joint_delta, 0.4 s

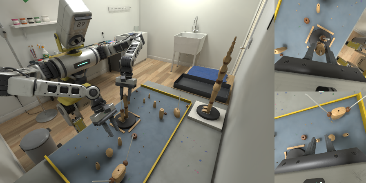R joints 117 40 -126 108 -105 55 74, 529 -180 143, 50 0 -87, 0 -100 0, 30. L joints 113 25 -108 100 -70 62 -6, 441 13 181, 9 -28 -96, -97 -25 -1, 35. Torso joints 393. Base. Camera 867 -454 643, -49 68 -55, 82 58 -2

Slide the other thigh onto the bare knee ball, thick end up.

R500500500501500500501500 L514510511502515518494507 B500500500
